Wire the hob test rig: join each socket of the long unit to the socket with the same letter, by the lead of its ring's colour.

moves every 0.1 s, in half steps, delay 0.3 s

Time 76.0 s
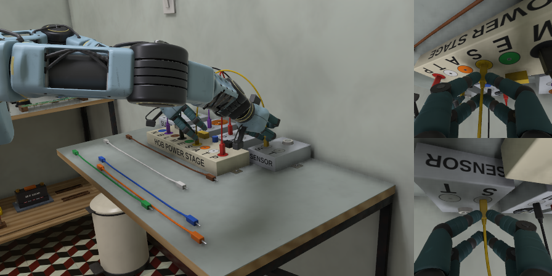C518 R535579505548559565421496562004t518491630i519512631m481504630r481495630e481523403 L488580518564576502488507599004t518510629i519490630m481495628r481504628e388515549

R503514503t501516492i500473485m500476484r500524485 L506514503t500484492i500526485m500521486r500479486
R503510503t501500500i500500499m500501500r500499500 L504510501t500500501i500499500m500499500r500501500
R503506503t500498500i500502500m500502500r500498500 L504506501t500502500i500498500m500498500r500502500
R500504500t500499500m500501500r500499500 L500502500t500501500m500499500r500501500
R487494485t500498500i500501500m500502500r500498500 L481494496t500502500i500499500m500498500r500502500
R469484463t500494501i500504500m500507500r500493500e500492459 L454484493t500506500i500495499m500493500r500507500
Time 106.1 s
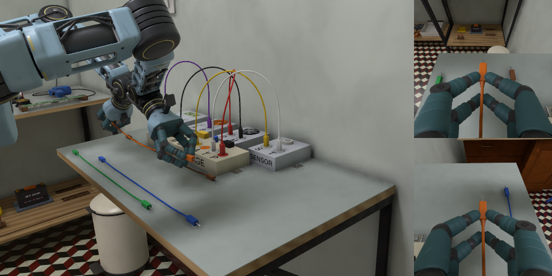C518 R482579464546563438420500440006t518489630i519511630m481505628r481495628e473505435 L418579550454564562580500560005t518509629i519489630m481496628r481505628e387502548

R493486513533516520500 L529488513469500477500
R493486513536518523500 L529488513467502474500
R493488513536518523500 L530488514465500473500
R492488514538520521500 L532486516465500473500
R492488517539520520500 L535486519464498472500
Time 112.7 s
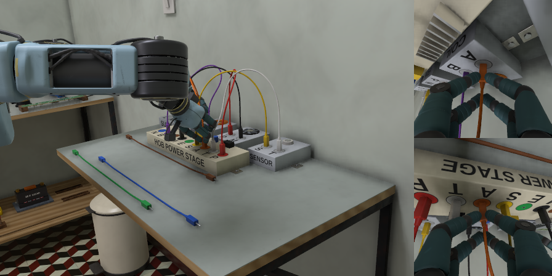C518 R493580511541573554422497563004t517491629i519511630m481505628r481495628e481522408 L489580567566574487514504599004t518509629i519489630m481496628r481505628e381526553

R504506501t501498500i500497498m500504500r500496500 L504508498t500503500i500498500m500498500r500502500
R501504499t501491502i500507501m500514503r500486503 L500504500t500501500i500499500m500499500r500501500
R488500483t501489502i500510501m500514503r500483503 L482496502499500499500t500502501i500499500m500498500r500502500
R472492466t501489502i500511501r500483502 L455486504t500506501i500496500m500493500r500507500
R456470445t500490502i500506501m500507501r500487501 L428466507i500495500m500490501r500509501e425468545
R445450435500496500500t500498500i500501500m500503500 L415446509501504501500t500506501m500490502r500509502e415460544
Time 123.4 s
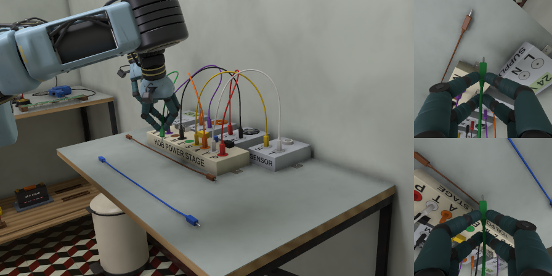C518 R466568504505597525402500518004t519491629i519511630m481505628r481495628e479502416 L447568575524597490536501593004t518509629i519488630m481495627r481504628e359509564

R511502521525522491500 L529502513500458473500
R515504519524520489500e499500504 L526504513502458474500
R519506521522520491500 L524506512502458474500
R522510523521518489500 L526508513502458474500
R525510526521518489500 L529510513502458474500
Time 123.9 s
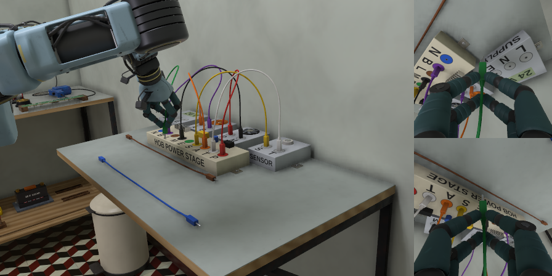C518 R468568510517589542407500537004t519491629i519511630m481505628r481495628e479502415 L455568580545589498507498600004t519509629i519489630m481495627r481504628e356512565

R525512529521516489500 L533512514501460476500
R527514533522516491500e503536514 L537514516501464476500
R531516540524514492500e503556517 L547516520499470477500
R536518547524512492500e505576513 L553518522499478477500
R533518544521508495500e502578513 L552516521499484483500t499472483i501544461e529516492
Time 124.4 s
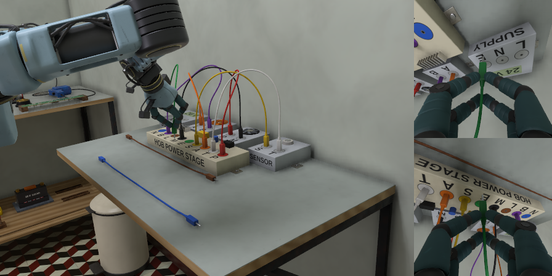C518 R473570517530580552413501549004t519491629i519511630m481505628r481495628e479504418 L462570584558580515476499597004t519509629i519489630m481495627r481504628e354513565

R528514537517504497500e499568510 L543514515499490486500e539512490
R516508521511502497500 L527506509e531508493
Rt500529480i500457463 Le518506495
R501500501
hold
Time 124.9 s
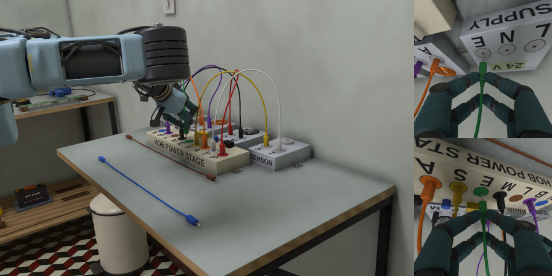C518 R480573526536571560416496554004t519491629i519511630m481505628r481495628e480517420 L472573588566572523463504593005t518509630i519489630m481495627r481504628e361516564

L499500499
hold
hold
R501502496 L499502499499498504500
R503506497 L497508497496500507500
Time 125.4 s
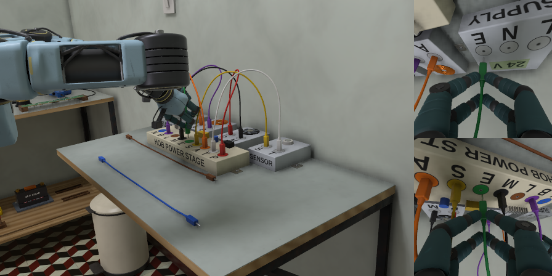C518 R480574527537570562416496555004t519491629i519511630m481505628r481495628e480520421 L473573589566571523463504593005t518509630i519489630m481495627r481504628e363516563

R503510497497500500500 L498512496
R501514499 L498514496
R500514497 L499512499
R499514499 L499512499
hold
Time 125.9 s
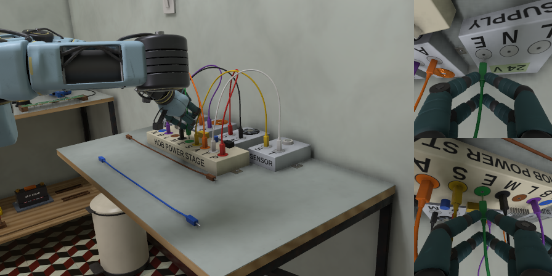C518 R481575527537570561416497555004t519491629i519511630m481505628r481495628e480520421 L473575589564574522463505593005t518509630i519489630m481495627r481504628e364517563

hold
R500502497
hold
hold
hold
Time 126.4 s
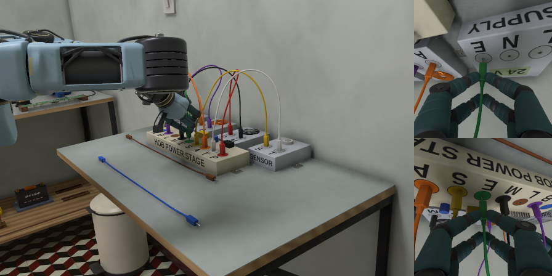C518 R481577527537570561416497555004t519491629i519511630m481505628r481495628e479521421 L473577589564574522463505593005t518509630i519489630m481495627r481504628e365518563

R500506500 L501506499501500501500t500472483i501544460
R501512501 L503512497
R503520503499500501500 L504518498
R504524501 L504522501
R503528503 L503526503
R503530503 L503528503
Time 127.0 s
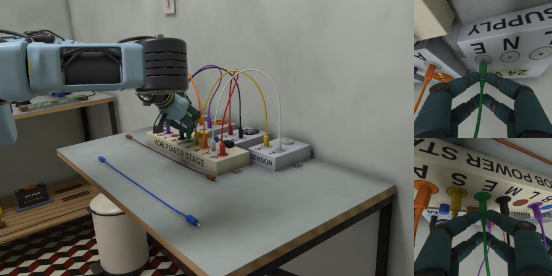C518 R481578527537570561416497555004t518491629i519511630m481505628r481495628e479522421 L474578589564574522463504593005t518509630i519489630m481495627r481504628e366518562

R506528503 L506524503
hold
hold
Lt501470480i500542465
hold
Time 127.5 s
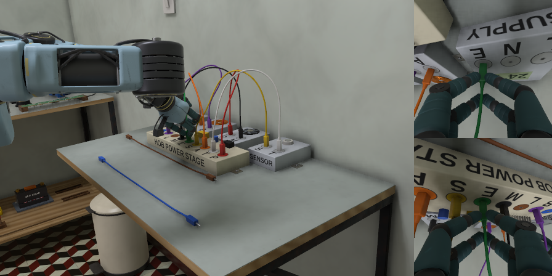C518 R481580527537571561416497555004t518491629i519511630m481504628r481495628e479523422 L473580589564574523463504593004t518509630i519489630m481495627r481504628e367520562

hold
L506520503
R504516504t501526484i500459468m500467473r500533473 L506518503t501484492i500525486m500521487r500479487
R504512504t501515493i500474485m500482489r500519488 L506514503t499500500i500501500m500501500r500501500
R504508504t500498501i500497498m500504501r500496501 L506510503t500502500i500498500m500498500r500502500
R504504501t500492502i500506500m500513503r500487503 L504506501t500504500i500496500m500496500r500504500
R497502492t500488502i500509501m500515503r500483503 L493496496500500500500t500501499i500500499m500499499r500500499
R485500472t501487503i500509501r500483503e505514474 L470490486t500502500i500498500m500498500r500502500
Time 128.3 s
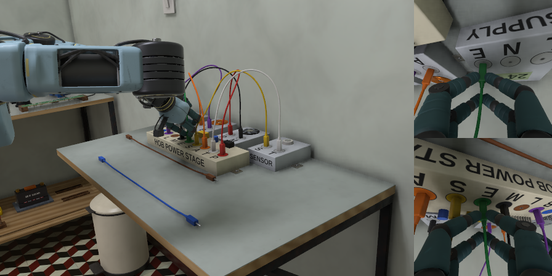C518 R481580527537571560416497555005t518491629i519512630m481505628r481495628e479523422 L473580589563574522463504593007t517510630i519487630m481494628r481506628e367520562

R473486450t501486503i500506501r500487502e507524457 L445478476t501505501i500495501m500492502r500508502
R462462432t501489502i500502500r500491501 L428458469501502501500t501506502i500494501m500490503r500510503
R454444429497490500500t500497500 L425442466500510503500t501506501i500496500m500491502r500509502
R452440437490478502500t500503499i500499500r500498500 L430438470500524508500i500498500m500494501r500506501
R458450448482466505500t499505499r500504499 L441448475499538513500t500502500r500504501
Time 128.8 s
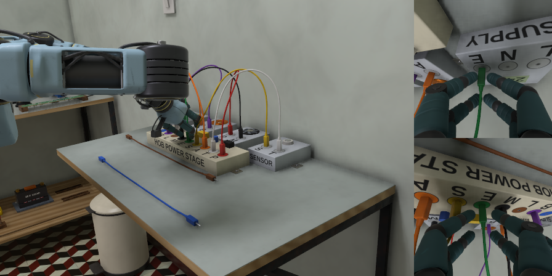C518 R478579523537571560416497555028t519477632i519521631m481520631r481477632e480525416 L469580587563574522463504593016t518515630i519483630m481488629r481511629e358517564

R466460460479460505500r500506499 L452462478498546517500m500498501
R472472463478456506500t500505500i500497500m500497500r500506499 L460472476499548518500t500498500i500503500m500503500r500497500
R475480460476456505500t500504500i500497500r500505500 L458480472502546518500t500490497i500516495m500516495r500484494
R481488450477456504500r500505500e500472465 L452486461504546520500t500497499i500505498m500506498r500494498e490498502
R489496432476458502500t500505499i500492498m500492498r500508498 L449494447506546520500t500489496i500517493m500518493r500482493e479488499
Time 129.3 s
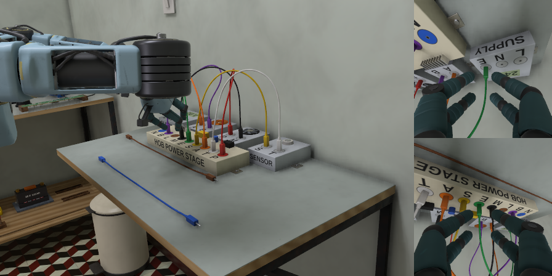C518 R470569511524577559408500538025t518479631i519520631m481520631r481477631e482519406 L455569582561579510482501598024t518520631i519480631m481480631r481519631e346513566

R500502415477458501500t500501500i500499500m500499500r500502500 L445500430508546521500t500503502i500494503m500493503r500507503
R510506398477458498500 L447504416509546522500
R519508386477458498500r500499501 L447506404509544522500
R524510377477458498500 L448510397511544521500t500503501
R527512372477458498500t500499500 L449512393509544519500
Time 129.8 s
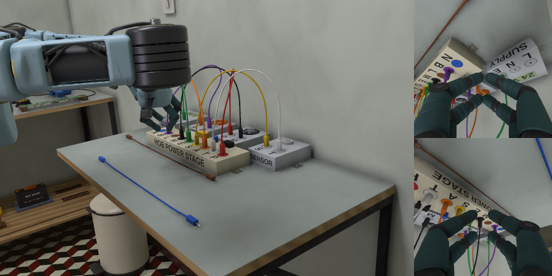C518 R467568500507586551401502511014t518485631i519514630m481514630r481484630e482515398 L446568573551586496512498599002t518511628i519493627m481493628r481507627e342512566

R529512369477456495500 L451514389509546519500
R532514366477458495500 L451516386509546522500
R535516366477458495500 L452516384511546521500e525488499
R535518366477460495500 L452518384511544521500e534486499
R536520364477460492500 L453520386511542521500e547488497
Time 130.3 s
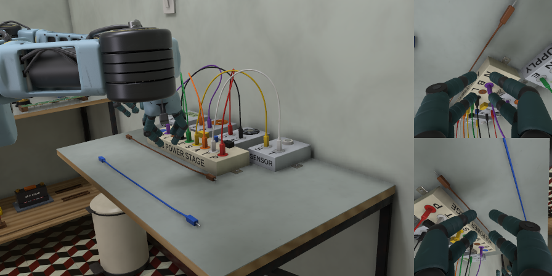C518 R472570472496593536403504478018t518483631i519516631m481516631r481483631e475515374 L434570550534593489546494589018t518517631i519483631m481483631r481516631e340510566

R535526366477462492500 L454526388511540521500e556488495
R534532370476462491500 L456532391512540522500
R529544393477470492500 L464544409511534521500
R519560427478478491500 L475560439511522518500
R510564463483488492500 L486566468508512512500
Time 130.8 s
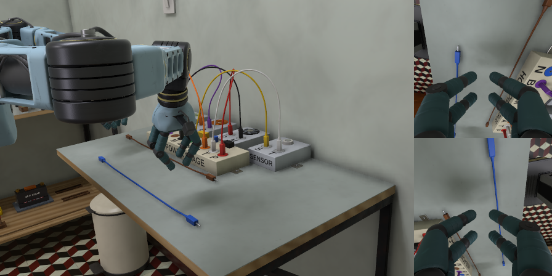C518 R479574446492597521412503453018t518483631i519517631m481516631r481483631e467516360 L425574528518598489569496572018t518517631i519483631m481483631r481517631e347508566

R502558486 L492560488506504508500
R498540496 L496542496
R496522499497500497500 L496522499
hold
hold
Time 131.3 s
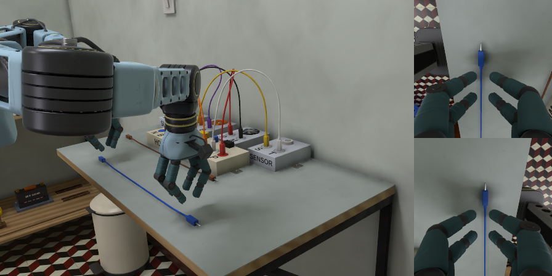C518 R484586431495600507420500440018t518483631i519517631m481516631r481483631e463518356 L421586516504600494580500560018t518517631i519483631m481483631r481517631e360510564

hold
hold
hold
hold
R499498501
hold
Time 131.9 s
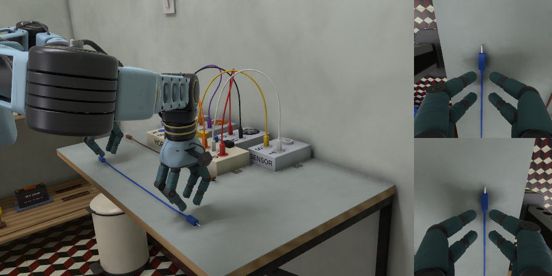C518 R483589431496600506420500440018t518483631i519517631m481516631r481483631e464518356 L420589516504600495580500560018t518517631i519483631m481483631r481517631e361511564

hold
R497498500
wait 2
R493514499 L496514499
R490528499500502500500t500505500i500496500m500496500r500505500 L494528500t500495500i500505500m500505500r500496500
R490534499 L494534500499500499500
R493530499t500502500i500498500m500498500r500502500 L494530500t500499499i500502499m500502499r500498499
R496524499t500501500i500498500m500499500r500502500 L496524502t500499499i500502499m500503499r500498499
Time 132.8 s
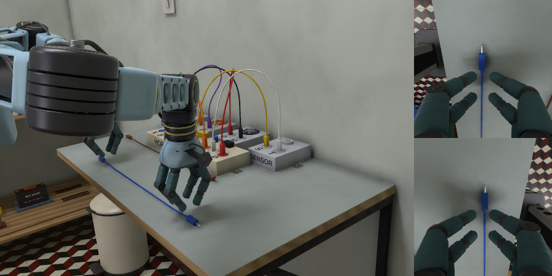C518 R483591431496600506420500440016t518484631i519516631m481516631r481484631e464519357 L420591515504600495580500560016t518516631i519484631m481484631r481516631e361512564

R497518500500500500500i500499500r500501500 L496520499t500499500i500502500r500499500
R497510500t500501500m500499500r500502500 L497512500i500502500r500499500
hold
Ri500499500
Rt500502500
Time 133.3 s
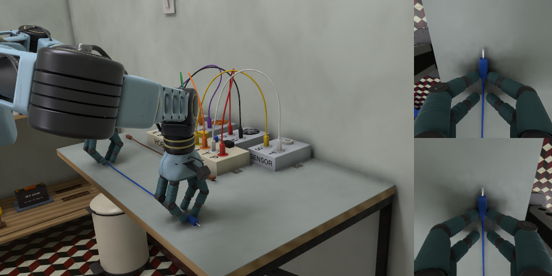C518 R482596431496600506420500441010t518487631i519513631m481513631r481488631e464519357 L420596515504600494580500560010t518513631i519487631m481488630r481513630e361514564

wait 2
R496486504494500497500 L497488503506500503500
R496472510487500493500 L497474509512502508500e517476494
R494460521480500487500i500498499r500501499e532492536 L498462514520502513500
R490458529475500482500 L495458523525500518500
R487460540468500478500 L493460534531500523500
R485464551465500476500 L490464546533500526500
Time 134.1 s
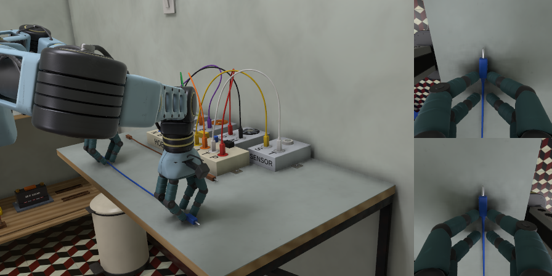C518 R482594432498600503420500441010t518488631i519513631m481513631r481489631e465520359 L420594516502600497580500560010t518513631i519487631m481489630r481513630e363513563

R484468564465500473500 L488468554536500528500
R483472569464500472500 L487472561536500528500
R481476573464500472500 L484478567536500528500
R480482574462500473500e527482665 L484482570538500527500e521490489
R480486577462498473500e510468674 L483486574538500527500e528488482
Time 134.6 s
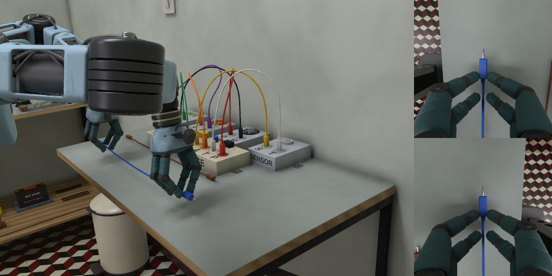C518 R480586442515597478419499441010t518488631i519513631m481513631r481490630e478517382 L418586525484596521580500560010t518513631i519487631m481489630r481513630e372505559

R480490580464498472500e489458679 L481490576538500527500
R482492578466498471500e471458672 L481494576538500527500
R483494574468498473500e456466659 L481496573536502526500
R485496566471498476500e447472639 L484496564532502524500
R486498556475500480500e445480615 L486498556528502520500
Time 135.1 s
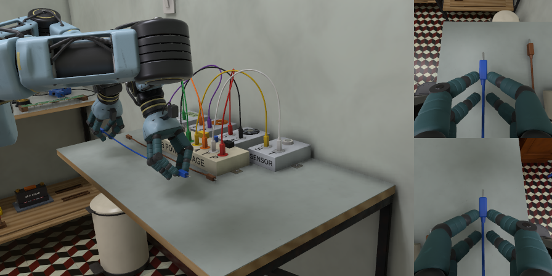C518 R477583455531584455419498441010t518488631i519513631m481513631r481490630e481513410 L415583540468584543580500560010t518513631i519487631m481489630r481513630e376503556

R487500543482500484500e451490588 L487500543522500515500
R491500530488500489500e463498561 L491500530516500509500
R495500517e476500538 L493500516
R497500506497498497500e489498515 L497498506
L499498501501500501500
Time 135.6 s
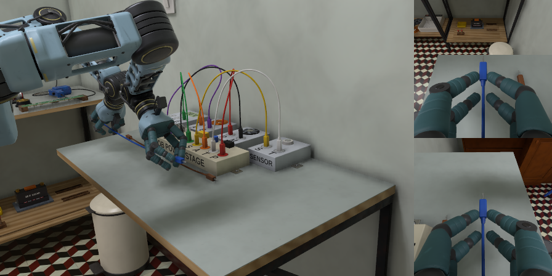C518 R474582470544565439419500441009t518488631i519513631m481513631r481490630e470508441 L411582555455566560580500560010t518513631i519487631m481489630r481513630e381504553

hold
L499500499
hold
hold
hold
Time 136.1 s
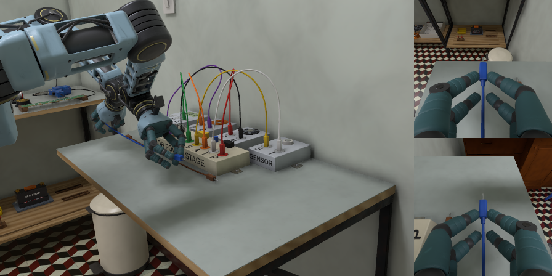C518 R474582471546563438420500440009t518488631i519513631m481513631r481490630e468507443 L411582556454563562580500560010t518513631i519487631m481489630r481513630e381504553

hold
R498500496
hold
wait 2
R500490503t500504498i500494498m500495498r500504499 L499490504t500496499i500506498m500504499r500495499
R499482510t500514493i500479490m500480490r500519490 L497482509t500486493i500521489m500520490r500480490
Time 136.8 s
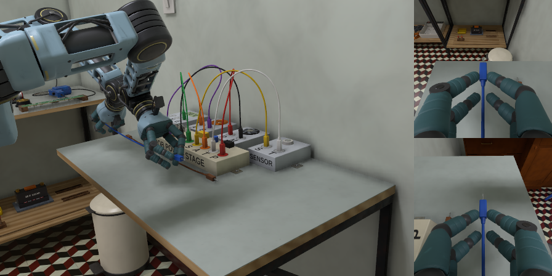C518 R474582471546563438420500440009t518488631i519513631m481513631r481490630e468507443 L410582556454563562580500560010t518513631i519487631m481489630r481513630e381504553

R496478516t500525485i500464476m500466477r500533477 L498478517t500475485i500536476m500534477r500466477
R492478520501502501500t500531479i500457464m500462468r500537467e485486516 L499478521t500469479i500543464m500538467r500462467
R487482523507504504500t500529480i500457464e485478513 L504482525496500496500t500471480i500543464r500464469
R482486525512508508500e490478505 L509484528488500492500i500543463m500535469
R477488522520512513500t500528481i500457463 L515486528481500485500t500472481
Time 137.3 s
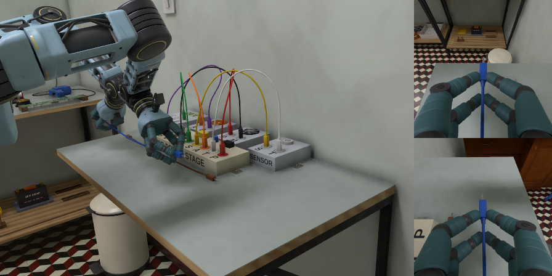C518 R474579473546563438420500440005t518490630i519511630m481506628r481496628e467506444 L410580558454563562580500560005t518510629i519489630m481496628r481505628e379502554

R475490521528516517500 L519486529475500480500
R475488518533518520500 L522486529469502477500
R475488518535520521500 L522486529468502476500
R475488518538520521500 L524488527467500474500
R475488521538522521500 L525488529465498473500
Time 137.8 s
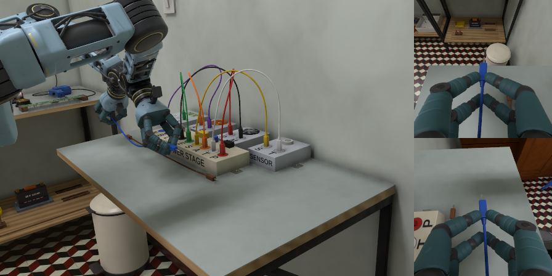C518 R470577478536574443415500447004t518491629i519511630m481505628r481496628e468502442 L413577564459574554580500560005t518509629i519489630m481496628r481505628e371500558

R475488526539522520500 L528486532465498473500
R473488532540524518500 L529486533466496471500
R470486544542526514500 L531484534468494470500
R469486553540528510500 L532484536469492471500
R468484561537532507500e504510496 L532484536471490473500
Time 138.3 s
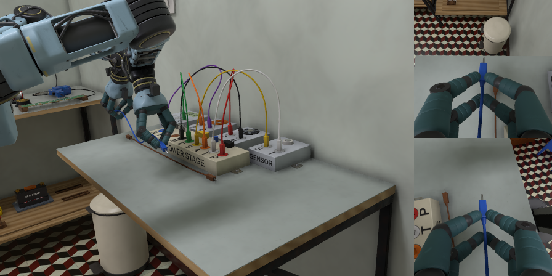C518 R464575484516591462408500460004t518491629i519511630m481505628r481496628e473501433 L419575571475591533580501560005t518509629i519489630m481496628r481505628e360501562

R467486565536534506500 L531484534474488475500
R464486568534536504500 L531484531475486477500
R464486568533536503500 L529486530477484478500
R463486569531538502500 L528486529478484480500
R463486569531538502500t500527482i500456462 L528486529478484480500
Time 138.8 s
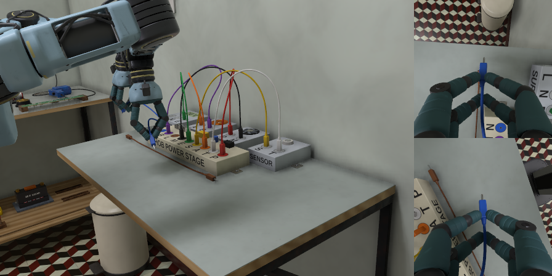C518 R458573495505599484402502479004t518491629i519511630m481505628r481496628e474501431 L426572577490599512576500565005t518509629i519489630m481496628r481505628e356503564

R461488568531540502500 L528486529478482480500
R463488566531540499500 L529488527480482481500
R463488566531540499500 L529488527481480479500
R461488568531538496500 L531490526482478478500
R460488567532536495500 L534490529485474475500
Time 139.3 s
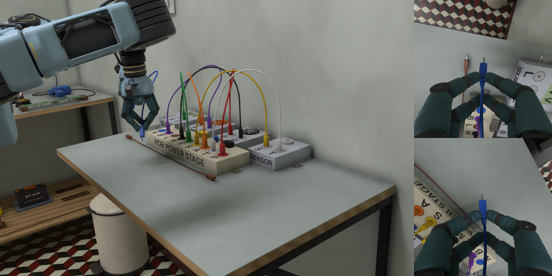C518 R449570512503600508401502510004t518491629i519511630m481505628r481496628e471501437 L433570584506600493567501574005t518509629i519489630m481496628r481505628e357507564

R461490565532536492500 L535492527488472472500t500472482i500544462
R468492558532532489500 L536492526491468472500
R478496553531528488500 L535496521492464471500
R493500548528522488500 L533498514495462470500
R505502548525518488500 L531502510496460472500
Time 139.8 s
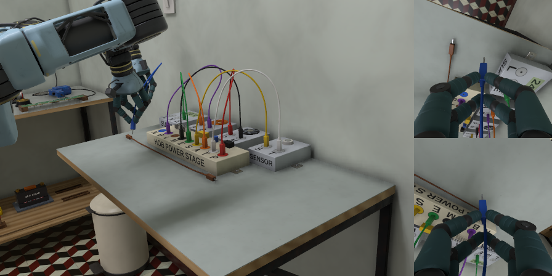C518 R442568527512595527407500538004t518491629i519511630m481505628r481496628e465499444 L441568590525595483553501585004t518509629i519489630m481496628r481505628e358510564

R514504546521516487500 L530504506495458473500e473506505
R523508546521516487500 L528506505493458475500e477502504
R531510548521516487500 L530506500493458475500e480502504
R536512550521514487500 L533508500495458476500
R539512552521512487500 L538510500494460478500
